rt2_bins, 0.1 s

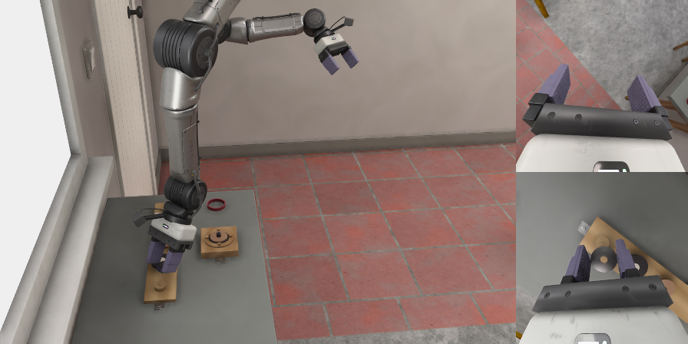R -246 -573 75, -36 -37 -86, -71 71 0, 42. L 314 131 264, 47 -60 -64, -75 -65 6, 94. Base. Camera -108 -1610 911, 7 86 -51, 100 -9 -1

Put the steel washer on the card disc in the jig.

0 139 140 129 128 128 128 142 128 128 128 128 128 128 0 128 128 128
